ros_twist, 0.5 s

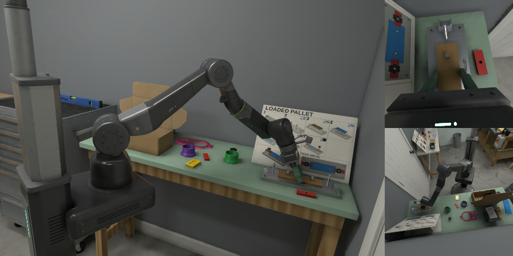R 701 -410 892, 20 -46 -87, -91 -41 0, 55. Base. Camera -312 -787 1382, 66 69 -30, 73 -68 7

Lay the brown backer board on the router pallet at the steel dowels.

twist: {linear: {x: -0.001, y: 0.000, z: 0.001}, angular: {x: 0.00, y: 0.00, z: 0.00}}
gripper: {position: 0.072}
cmd_vel: {linear: {x: 0.000, y: 0.000}, angular: {z: 0.000}}
